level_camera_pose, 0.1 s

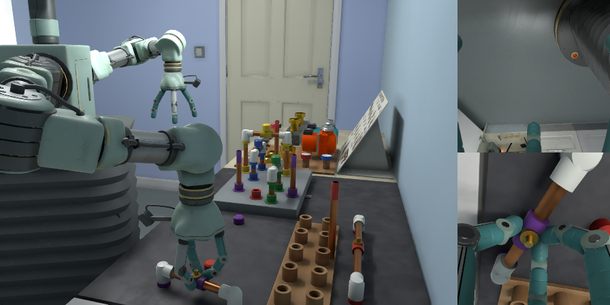R -57 401 649, 0 100 0, 53 0 85, 15, tips 0 -21 146, 6 11 141, -6 11 141. L -188 224 1373, 0 100 0, 15 0 -99, 142, tips 0 82 147, 71 -41 147, -71 -41 147. Base. Camera 441, 0 25 97, 100 0 0
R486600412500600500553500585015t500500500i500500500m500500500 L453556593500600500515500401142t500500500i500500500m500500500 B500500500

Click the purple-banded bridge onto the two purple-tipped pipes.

R486597413500600500553500585000t500526486i485483486m516483485
